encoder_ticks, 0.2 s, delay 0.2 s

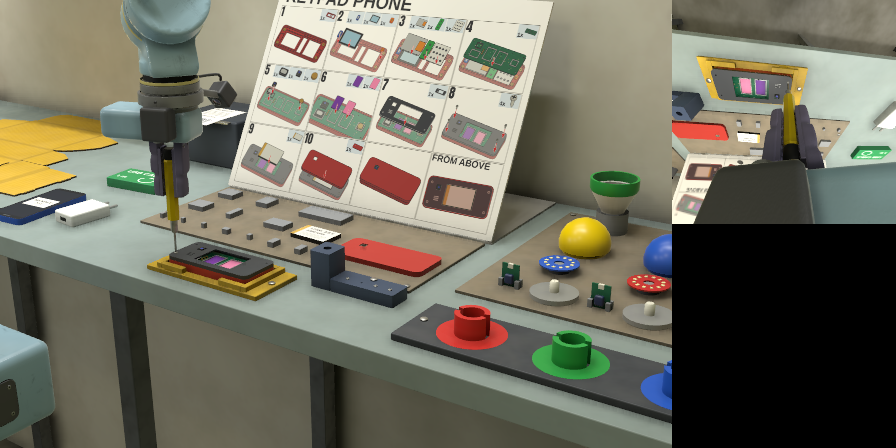R joints -3 19 -17 134 2 35 130, 400 -67 97, -2 0 -100, -32 95 1, 12. Torso joints 524. Base. Camera -332 -830 421, 76 56 -34, 59 -81 -2
2012,2261,1856,3567,2071,2442,3527,12,524,0,0,2048

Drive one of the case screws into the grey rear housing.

2050,2247,1907,3561,2022,2455,3333,0,524,0,0,2048
